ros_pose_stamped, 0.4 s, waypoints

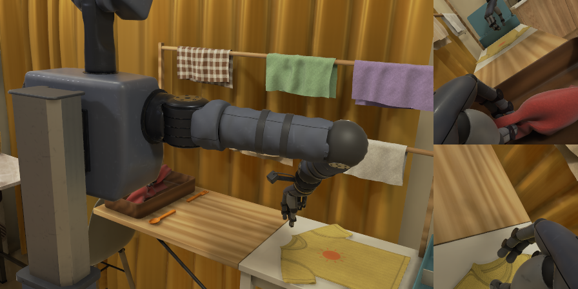R 439 -370 113, 0 0 -100, 84 55 0, 30, tips 15 24 125, 23 69 125, 6 69 125, -10 40 66, -22 39 60. L 567 244 56, -14 -37 -92, 9 92 -39, 1, tips 16 -40 123, 24 -56 125, 6 -56 124, -10 -43 56, -22 -42 51. Base. Camera -715 -689 680, 86 43 -28, 46 -89 4
right_pose: {position: {x: 0.4394, y: -0.3695, z: 0.1126}, orientation: {x: 0.474, y: 0.880, z: 0.001, w: 0.002}}
right_gripper: {position: 0.0298}
right_thumb: {thumb_x: 0.0153, thumb_y: 0.0244, thumb_z: 0.1246}
right_index: {index_x: 0.0232, index_y: 0.0689, index_z: 0.1251}
right_middle: {middle_x: 0.0063, middle_y: 0.0695, middle_z: 0.1250}
right_ring: {ring_x: -0.0098, ring_y: 0.0403, ring_z: 0.0659}
right_little: {little_x: -0.0215, little_y: 0.0391, little_z: 0.0597}
left_pose: {position: {x: 0.5675, y: 0.2435, z: 0.0559}, orientation: {x: -0.057, y: -0.978, z: 0.195, w: 0.058}}
left_gripper: {position: 0.0010}
left_thumb: {thumb_x: 0.0161, thumb_y: -0.0395, thumb_z: 0.1232}
left_index: {index_x: 0.0240, index_y: -0.0555, index_z: 0.1247}
left_middle: {middle_x: 0.0061, middle_y: -0.0557, middle_z: 0.1236}
left_ring: {ring_x: -0.0103, ring_y: -0.0432, ring_z: 0.0559}
left_little: {little_x: -0.0219, little_y: -0.0422, little_z: 0.0506}
base: {forward: 0.0000, left: 0.0000, turn_left: 0.000}

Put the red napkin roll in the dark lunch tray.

right_pose: {position: {x: 0.4393, y: -0.3699, z: 0.1127}, orientation: {x: 0.474, y: 0.880, z: 0.001, w: 0.002}}
right_gripper: {position: 0.0301}
right_thumb: {thumb_x: 0.0154, thumb_y: 0.0241, thumb_z: 0.1247}
right_index: {index_x: 0.0238, index_y: 0.0695, index_z: 0.1253}
right_middle: {middle_x: 0.0063, middle_y: 0.0697, middle_z: 0.1250}
right_ring: {ring_x: -0.0098, ring_y: 0.0403, ring_z: 0.0660}
right_little: {little_x: -0.0214, little_y: 0.0391, little_z: 0.0598}
left_pose: {position: {x: 0.5686, y: 0.2576, z: 0.0489}, orientation: {x: -0.052, y: -0.988, z: 0.139, w: 0.050}}
left_gripper: {position: 0.0000}
left_thumb: {thumb_x: 0.0170, thumb_y: -0.0527, thumb_z: 0.1181}
left_index: {index_x: 0.0225, index_y: -0.0486, index_z: 0.1220}
left_middle: {middle_x: 0.0058, middle_y: -0.0506, middle_z: 0.1214}
left_ring: {ring_x: -0.0107, ring_y: -0.0436, ring_z: 0.0554}
left_little: {little_x: -0.0215, little_y: -0.0422, little_z: 0.0506}
base: {forward: 0.0000, left: 0.0000, turn_left: -0.001}
